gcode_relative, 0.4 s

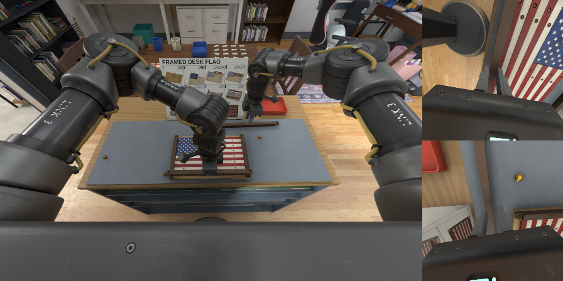R 624 -184 76, 0 0 -100, -99 -17 0, 24. L 351 5 87, -5 0 -100, 100 2 -5, 17. Base. Head 0 56. Camera 121 0 639, 56 0 -83, 0 -100 0

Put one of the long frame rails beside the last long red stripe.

T1 G91 G1 X9.8 Y-2.5 Z-2.0 A0.1 B0.0 C-5.9 S23.8
T2 G91 G1 X0.0 Y0.0 Z0.0 A0.0 B0.0 C0.0 S0.0
